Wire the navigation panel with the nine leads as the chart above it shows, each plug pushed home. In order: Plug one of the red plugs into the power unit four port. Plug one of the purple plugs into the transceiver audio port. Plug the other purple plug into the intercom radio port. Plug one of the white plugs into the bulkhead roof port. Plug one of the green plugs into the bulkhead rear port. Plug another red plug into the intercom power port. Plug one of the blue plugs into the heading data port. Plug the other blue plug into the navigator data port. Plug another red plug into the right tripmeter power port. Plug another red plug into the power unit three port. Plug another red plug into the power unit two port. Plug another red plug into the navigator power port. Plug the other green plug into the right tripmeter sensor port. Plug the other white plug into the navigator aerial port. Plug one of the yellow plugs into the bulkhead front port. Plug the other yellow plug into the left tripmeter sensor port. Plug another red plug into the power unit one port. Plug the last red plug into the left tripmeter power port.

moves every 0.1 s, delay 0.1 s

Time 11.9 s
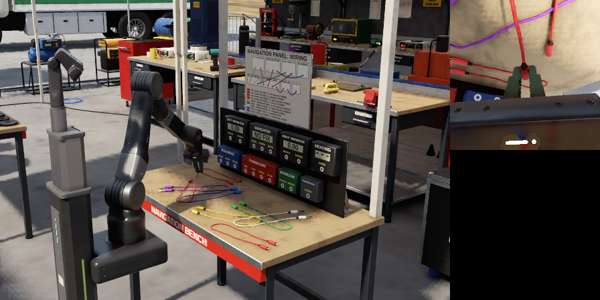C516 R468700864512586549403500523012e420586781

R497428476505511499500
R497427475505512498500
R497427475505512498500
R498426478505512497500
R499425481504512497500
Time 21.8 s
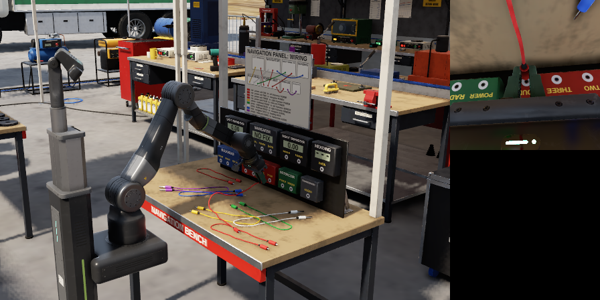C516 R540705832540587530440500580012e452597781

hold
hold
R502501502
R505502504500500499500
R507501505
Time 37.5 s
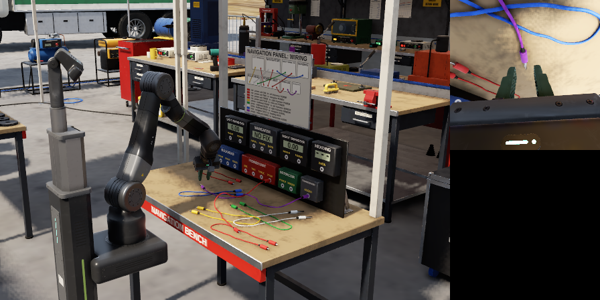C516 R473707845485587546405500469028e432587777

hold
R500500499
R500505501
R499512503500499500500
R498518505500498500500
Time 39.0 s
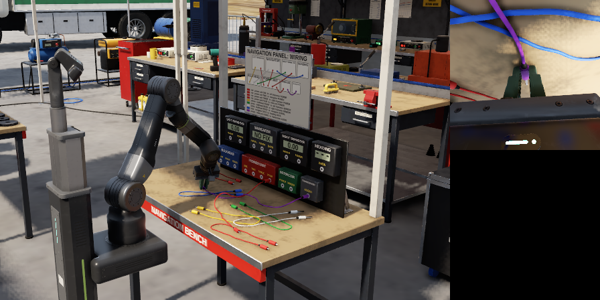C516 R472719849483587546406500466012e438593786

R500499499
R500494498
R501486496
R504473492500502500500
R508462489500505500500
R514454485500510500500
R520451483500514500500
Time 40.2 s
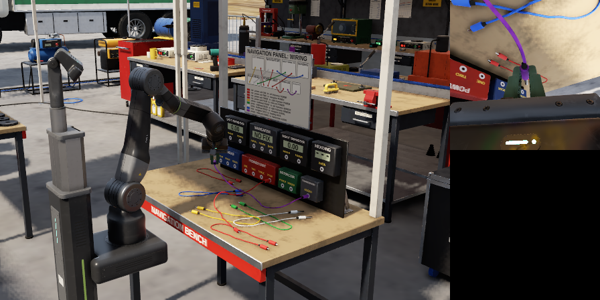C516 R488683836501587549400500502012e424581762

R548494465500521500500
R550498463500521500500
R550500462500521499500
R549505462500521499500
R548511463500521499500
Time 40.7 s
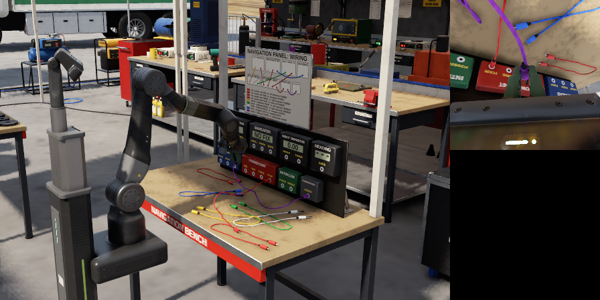C516 R514679817519587545408500540012e428581758

R545520465500520499500
R543527467500520499500
R541532470500520499500
R539532475500518499500
R536530488500514499500
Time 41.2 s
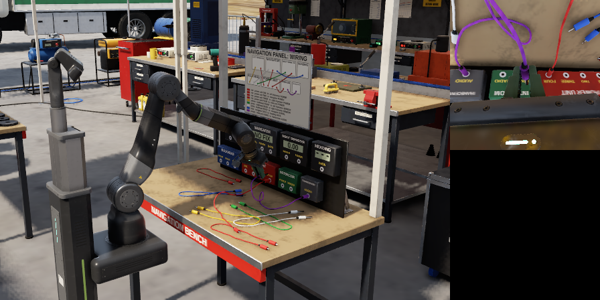C516 R538690799535587535430500571012e443586759

R532527500499509500500
R527523510
R521518514
R514512511
R507508506
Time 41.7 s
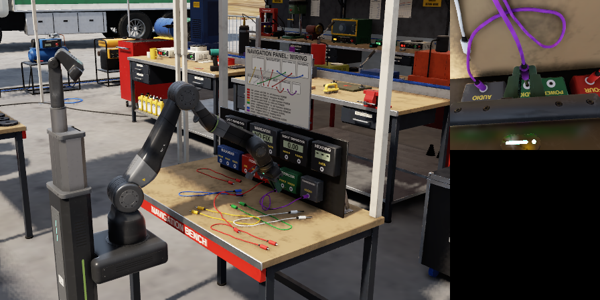C516 R555704799540587529441500580012e459596766

R502503503
R500500501
hold
hold
R502499502
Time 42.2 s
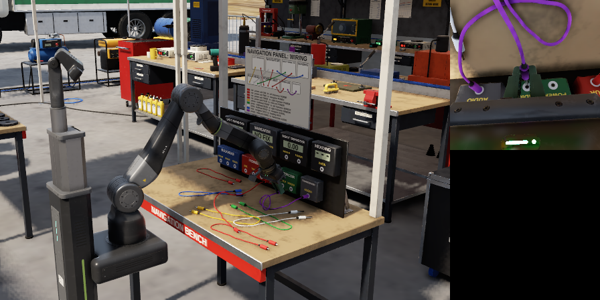C516 R557706800540587529440500580012e461598767

R506499505
R507500506
R507500506
R509499507
R510499508
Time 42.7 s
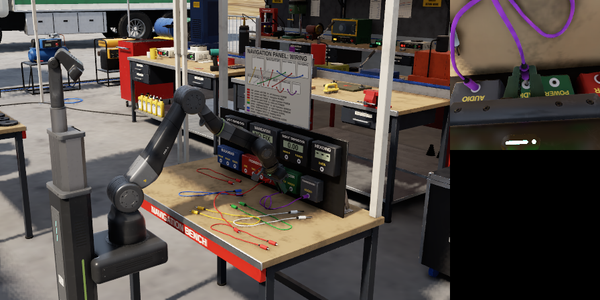C516 R560706803540587529440500580012e463600769

R513500510500500500500
R513499510
R512500510
R513500510
R509500507
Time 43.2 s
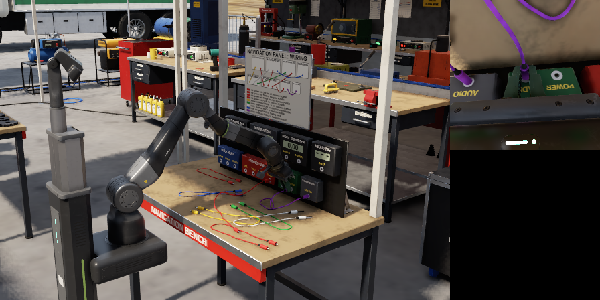C516 R566706807538588529440500580012e467604771

hold
R507500505
hold
R506500505
R503499503
R500499500501500498516
hold
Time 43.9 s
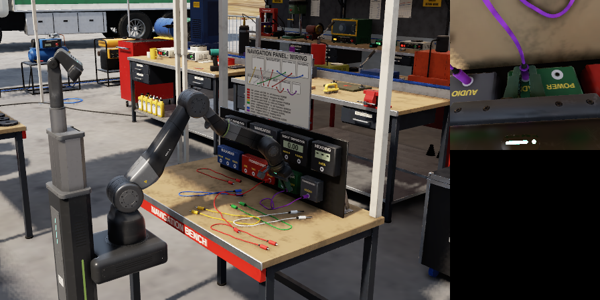C516 R566706807539588529441500580012e468604772

R500499500
hold
hold
hold
R498498499
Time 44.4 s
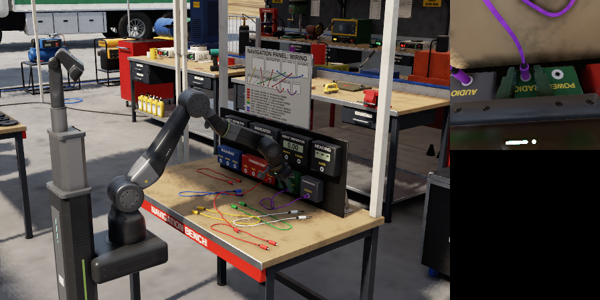C516 R566706807539587529440500580028e467604771

R496495498
R493491495500501500500
R487484489500502500500
R483479482500503500500
R479478473500505500500
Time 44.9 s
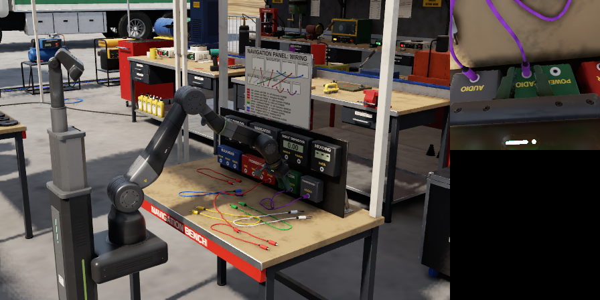C516 R562701804540587529442500581028e464600769

R480481465500508500500
R488488457500510500500
R499496453500511500500
R510503450500511500500
R516507450500511500500
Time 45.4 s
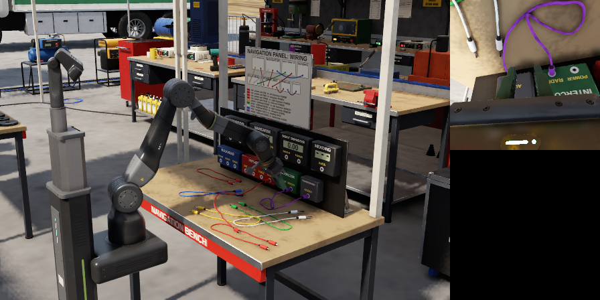C516 R557695782544587522456500590028e455592760

R519510452500511500500
R518512457499511500500
R515516469499510500500
R513518482500508499500
R510516492500505499500
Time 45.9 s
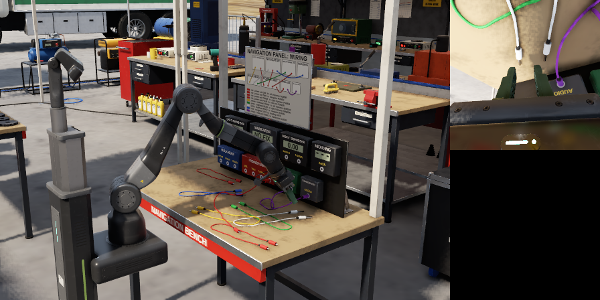C516 R567702761547587513474500597028e463596754

R505511498500503500500
R501505500500502500500
hold
R499499500
hold
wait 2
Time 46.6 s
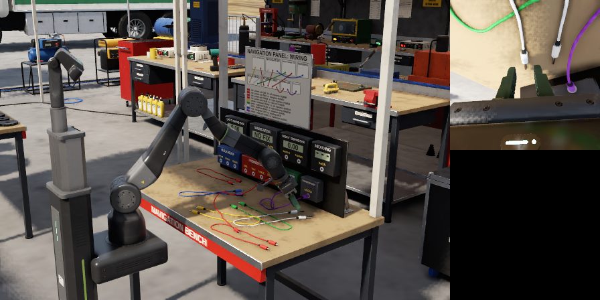C516 R569707760548587511478500598028e467599754

R498499501
hold
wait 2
R502505501
R505512501
R507519501
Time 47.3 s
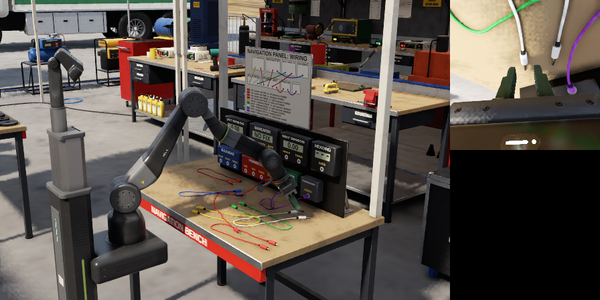C516 R570708760548587511478500598028e468600754

R507520501500500500500
R506517501
R505512501
R504508501
R503506501500500500472
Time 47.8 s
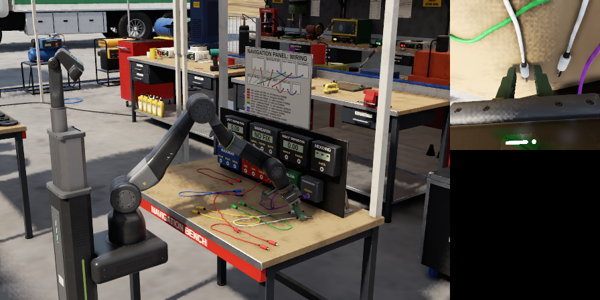C516 R574717761548587511478500598028e475605756

R501503501
hold
hold
hold
hold
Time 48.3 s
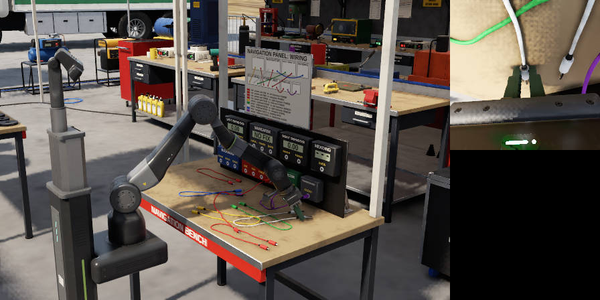C516 R574719761548587511478500598012e476607756

R499499501
R497493500
R495485500
R491472498
R488460498500499499500
R483447498500497498500
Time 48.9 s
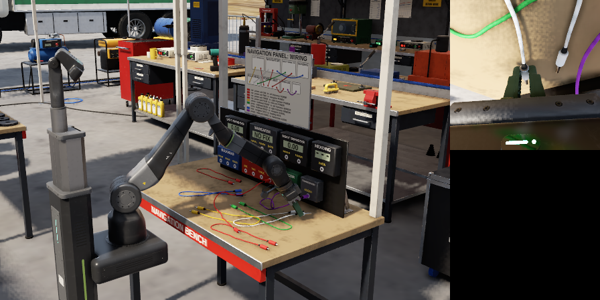C516 R573713761548587511478499598012e472603755

R479439498500496497500
R477434498501495496500
R476433498501494496500
R476431498501494496500
R476431498502494496500
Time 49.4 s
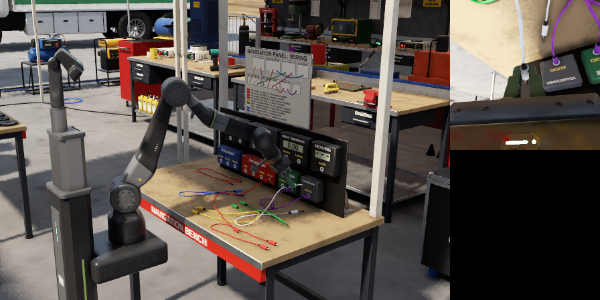C516 R562681759552584516471500596012e450588750

R476431499502494496500
R478430499502493496500
R481430499502493496500
R485429499502494495500
R489428500502494495500
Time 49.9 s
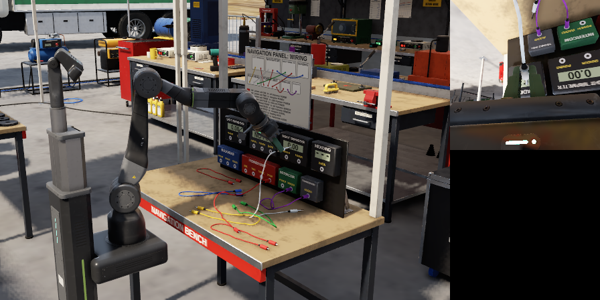C516 R551644759556579525460500592012e426579744

R492427501502494496500
R493428501502494496500
R493428501502494496500
R493427501503494496500
R493428501503494496500
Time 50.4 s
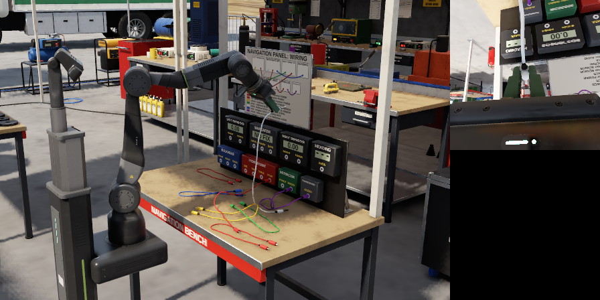C516 R546605759559573534450500587012e420578742

R493431501503494496500
R493436501503494496500
R495452501502495497500
R497469500501497498500
R498485500501499499500
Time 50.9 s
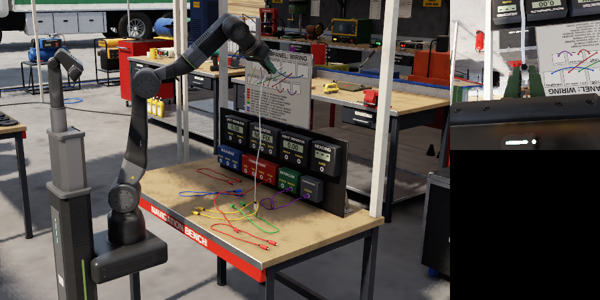C516 R543570759560568543441500581012e429580742

hold
hold
R499499501
hold
hold
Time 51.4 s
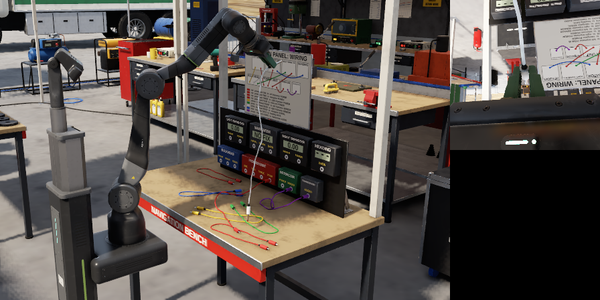C516 R542567759560567544440500580012e431581742

hold
hold
hold
hold
hold
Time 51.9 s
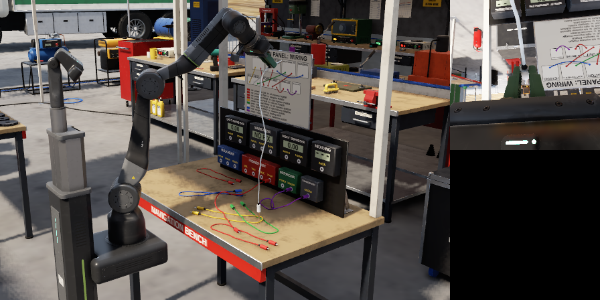C516 R542567759560567544440500580012e431581742

hold
hold
R491499497
R483499496
R475498505
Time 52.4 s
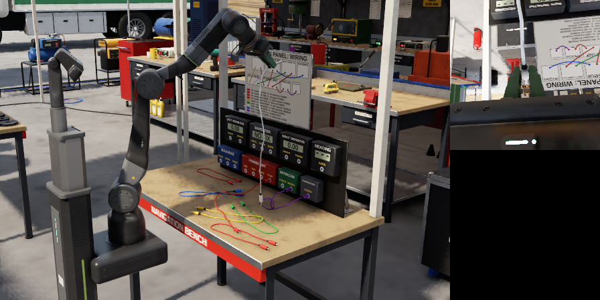C516 R542567759560567544440500580012e430580742

R471499519
R470499530
R470499535
R469500536
R465500536
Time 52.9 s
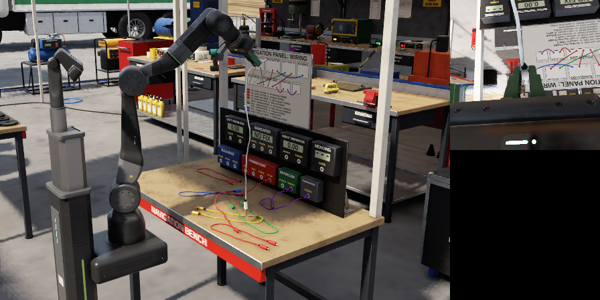C516 R527567769560567544441500581012e414577742

R458499537
R452499541
R449499549
R448500557
R450500562
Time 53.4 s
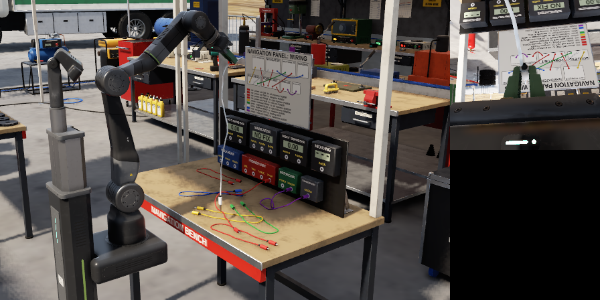C516 R504566791560567544441500581012e397577736

R451500564
R451501568
R448501572
R446500575
R447500576501499499500
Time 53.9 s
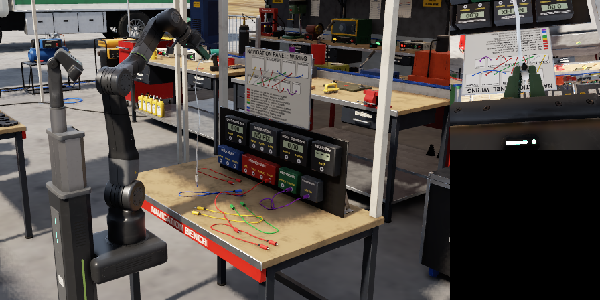C516 R477566826560567544441501581012e401577735

R451499575503499496500
R456497574507500492500
R461496568508500491500
R465496561507499492500
R469497552505499494500
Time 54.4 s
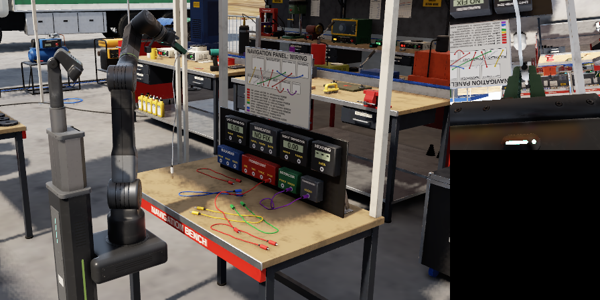C516 R451565865566557548441500581012e403579759

R473499544
R476501538502500497500
R479504535503500496500
R482507532505500494500
R487510529507500492500
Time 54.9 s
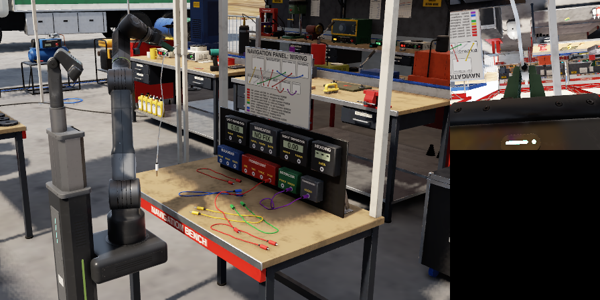C516 R436565889571549552441501581012e396586782

R491512522507499491500
R495513515505499493500
R498510507503500496500
R499505503
hold
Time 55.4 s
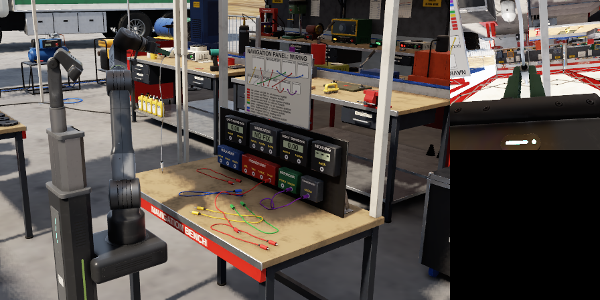C516 R431571900576534556441500580012e395587784

hold
hold
hold
R501500498
R502500497
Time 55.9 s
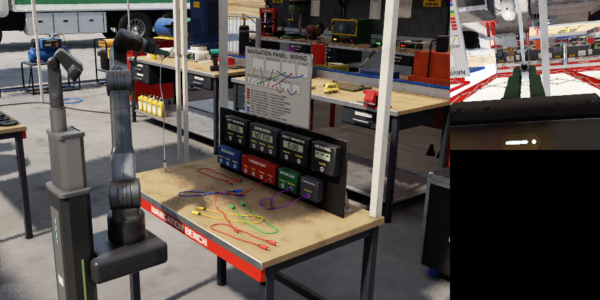C516 R431572901576534556441500580012e395587785

R503499497
hold
hold
R500499498
R500499497
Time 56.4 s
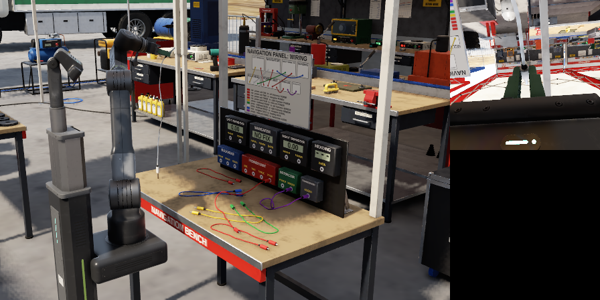C516 R432572900576534556441500580012e395586784

R496500490
R491502480
R490507476500500501500
R491514477499500502500
R489526475497500503500
